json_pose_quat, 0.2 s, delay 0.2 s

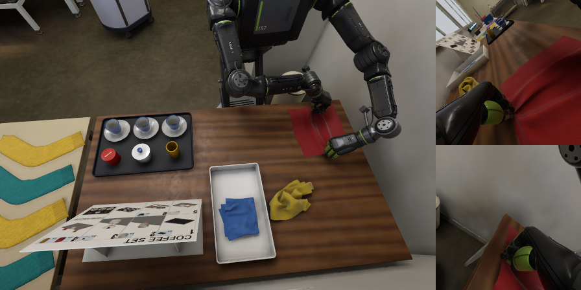R 345 212 14, 1 3 -100, 12 99 3, 0, tips 13 48 123, 23 45 124, 4 49 125, -13 47 122, -27 49 110. L 579 179 16, -1 0 -100, 6 100 0, 0, tips 11 -42 125, 19 -50 125, 3 -50 127, -13 -47 121, -28 -49 110. Base. Camera 850 -374 802, -44 9 -90, 18 98 1
{"right": {"position": [0.345, 0.212, 0.014], "rotation": [0.002, 0.060, 0.998, 0.015], "gripper": 0.000, "thumb": [0.013, 0.048, 0.123], "index": [0.023, 0.045, 0.124], "middle": [0.004, 0.049, 0.125], "ring": [-0.013, 0.047, 0.122], "little": [-0.027, 0.049, 0.110]}, "left": {"position": [0.579, 0.179, 0.016], "rotation": [0.003, -0.029, -1.000, 0.002], "gripper": 0.000, "thumb": [0.011, -0.042, 0.125], "index": [0.019, -0.050, 0.125], "middle": [0.003, -0.050, 0.127], "ring": [-0.013, -0.047, 0.121], "little": [-0.028, -0.049, 0.110]}, "base": [0.000, 0.000, 0.000]}

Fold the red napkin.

{"right": {"position": [0.345, 0.212, 0.015], "rotation": [0.001, 0.060, 0.998, 0.014], "thumb": [0.018, 0.066, 0.114], "index": [0.019, 0.035, 0.119], "middle": [0.005, 0.043, 0.122], "little": [-0.027, 0.049, 0.109]}, "left": {"position": [0.578, 0.179, 0.015], "rotation": [0.005, -0.029, -1.000, 0.001], "thumb": [0.018, -0.069, 0.114], "index": [0.020, -0.035, 0.119], "middle": [0.005, -0.041, 0.122]}}
